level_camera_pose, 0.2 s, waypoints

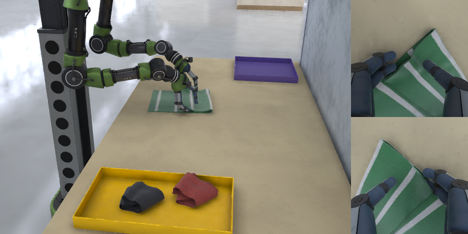R 69 737 1679, 42 91 -3, -71 31 -63, 46, tips 0 -32 145, 12 31 147, -12 31 147. L 81 736 1907, 41 91 -2, 64 -31 -71, 46, tips 0 32 145, 12 -31 147, -12 -31 146. Base. Camera 1571, 0 43 90, 100 0 0
R517684670542591497429531437046t500500500i500500500m500500500 L520684727541591498564469429046t500500500i500500500m500500500 B500500500

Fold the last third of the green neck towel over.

R511684667522597499435514425046t500500501 L514684729521598499557486419046
